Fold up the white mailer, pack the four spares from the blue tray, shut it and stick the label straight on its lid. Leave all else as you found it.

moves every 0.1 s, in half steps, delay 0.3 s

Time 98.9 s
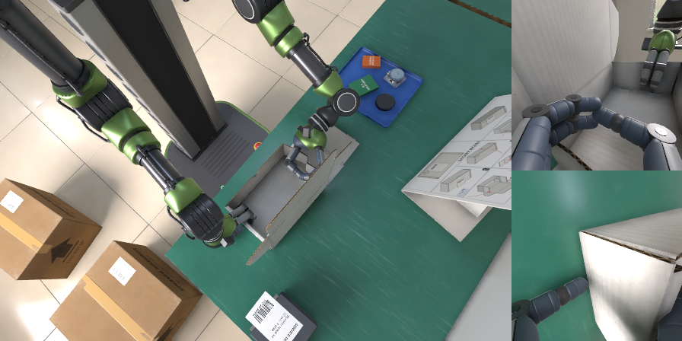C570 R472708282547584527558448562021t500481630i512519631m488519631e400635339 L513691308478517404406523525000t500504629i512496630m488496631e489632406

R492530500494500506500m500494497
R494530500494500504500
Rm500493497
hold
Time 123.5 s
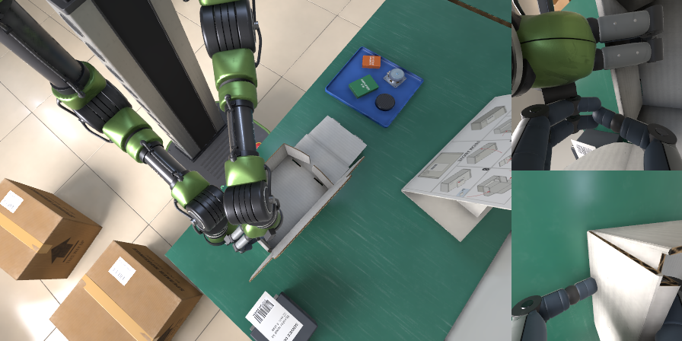C570 R472708281539590520560458568004t500493627i512514629m488514630e399635340 L477686266461585466580550534000t500504629i512496630m488496631e476613364

hold
hold
hold
hold
hold
hold
hold
hold
hold
hold
hold
hold
hold
hold
hold
hold
hold
hold
hold
hold
hold
hold
hold
hold
hold
hold
hold
hold
hold
hold
hold
hold
hold
hold
hold
hold
hold
hold
hold
hold
hold
hold
hold
hold
hold
hold
hold
hold
hold
Rt500518485i500489495
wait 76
L498500502
L494504500500506500500
L490508498500512500500
L492510498500512500500
L494512500
L498512502
L500512504
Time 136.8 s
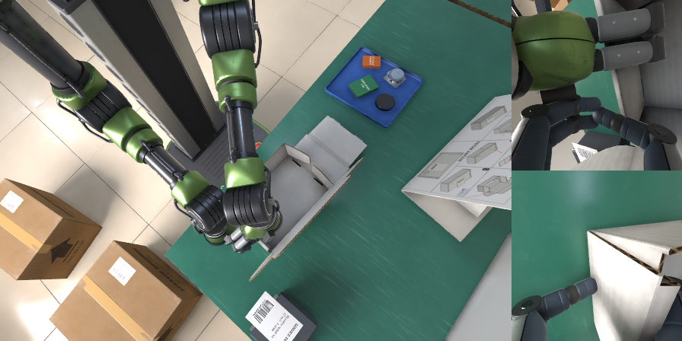C570 R472708281539590520560458568004t500493627i512514629m488514630e399635340 L476687266459585468581550531000t500504629i512496630m488496631e476613363

L500510504
L500512504t500501501
Lt500501501
hold
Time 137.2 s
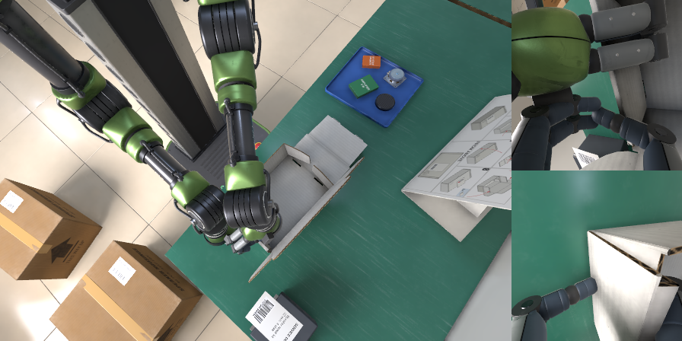C570 R472708281539590520560458568004t500493627i512514629m488513630e399635340 L475689265459585468582550529000t500503628i512496630m488496631e476611362

hold
hold
hold
hold
hold
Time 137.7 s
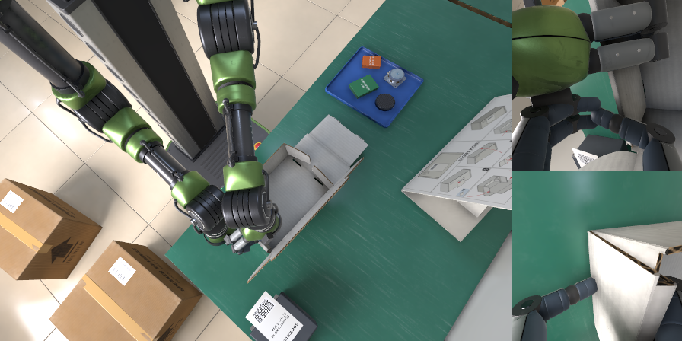C570 R472708281539590521560458568004t500493627i512514629m488513630e399635340 L475689265460586468582549529000t500502627i512495631m488496631e476611361

hold
Li500501500m500501500
hold
Lt500503502
Lt500503501
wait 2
L502510508m500501499
L506514510t500502502
L508516512i500501499
R500498502 L508520512t500502502
